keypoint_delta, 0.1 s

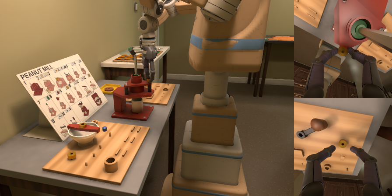R -10 411 1384, 0 100 0, 15 0 99, 38, tips 0 -28 146, 0 27 147. L 5 294 984, 0 100 0, -33 0 94, 21, tips 0 19 146, 0 -18 146. Base. Camera 478, -1 37 93, 100 2 0

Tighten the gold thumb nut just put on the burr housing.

R500500500500500496501500504t500500500i500500500 L501499499504500488496501516t500496499i500505499 B500500500
